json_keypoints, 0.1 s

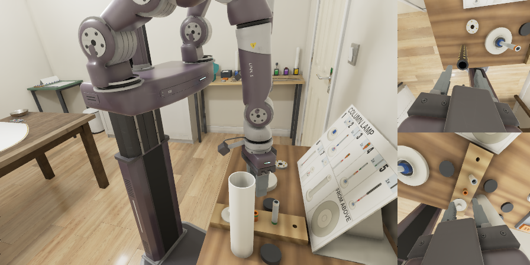R 401 -74 143, 1 0 -100, 74 -67 0, 40. L 280 274 233, -1 0 -100, 0 -100 0, 54. Base. Camera 559 -533 547, -53 73 -43, 83 56 -9
{"right": {"points": [400.7, -74.2, 263.2, 379.2, -53.6, 143.1, 423.5, -93.9, 143.2]}, "left": {"points": [280.9, 274.8, 353.5, 279.9, 237.4, 233.6, 280.0, 311.4, 233.4]}, "base": [0.0, 0.0, 0.000]}

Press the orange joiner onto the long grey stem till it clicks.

{"right": {"points": [402.3, -82.4, 252.3, 380.0, -62.7, 132.3, 425.7, -101.3, 132.3]}, "left": {"points": [281.1, 274.7, 353.4, 280.1, 237.5, 233.5, 280.1, 311.5, 233.4]}, "base": [-0.2, 0.0, 0.000]}
